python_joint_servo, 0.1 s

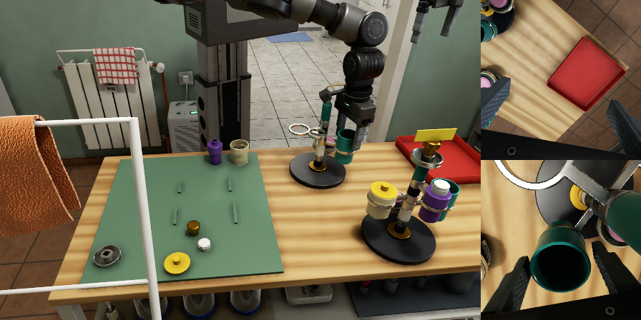R joints 95 -13 -118 63 -65 17 89, 556 40 144, 0 0 -100, -98 18 0, 69. L joints 129 25 -127 90 -72 35 149, 563 264 393, 0 0 -100, 0 100 0, 110. Torso joints 810. Base. Camera 1112 -619 647, -71 40 -58, 50 87 0
right.servo_j([1.655, -0.222, -2.067, 1.102, -1.136, 0.295, 1.555])
right.gripper.move(0.069)
left.servo_j([2.259, 0.437, -2.210, 1.578, -1.262, 0.612, 2.606])
left.gripper.move(0.110)
torso.move(0.810)
base.move(0.000, 0.000, 0.000)

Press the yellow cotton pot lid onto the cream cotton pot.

right.servo_j([1.706, -0.216, -2.056, 1.125, -1.151, 0.330, 1.566])
left.servo_j([2.260, 0.438, -2.209, 1.580, -1.262, 0.611, 2.607])
